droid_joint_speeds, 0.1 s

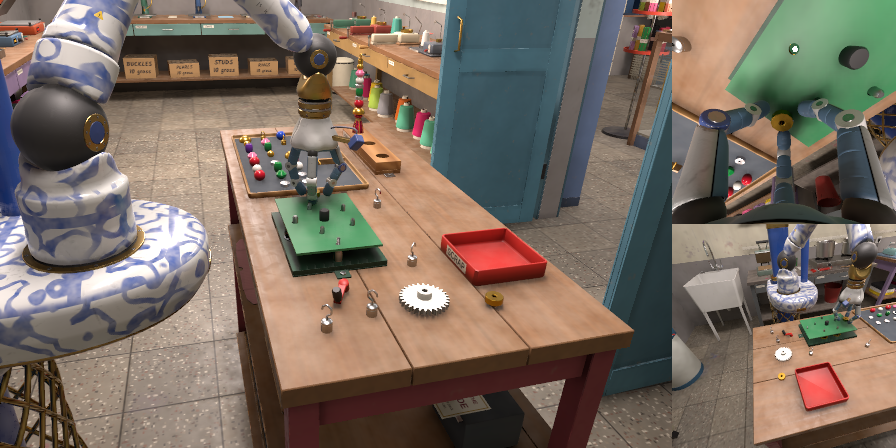R joints -60 34 -42 113 33 45 166, 438 184 909, -1 1 -100, -98 -20 0, 38, tips 0 -27 146, 23 13 146, -24 14 146. Torso joints 545. Base. Camera 219 -740 1300, 25 87 -44, 96 -27 2

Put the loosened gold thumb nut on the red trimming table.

[0.00, 0.00, 0.00, 0.00, -0.01, 0.00, 0.01, 0.73, 0.000, 0.000, 0.000, 0.000, 0.000, 0.000, 0.000, 0.000, 0.000, 0.000, 0.000, 0.000, 0.00]
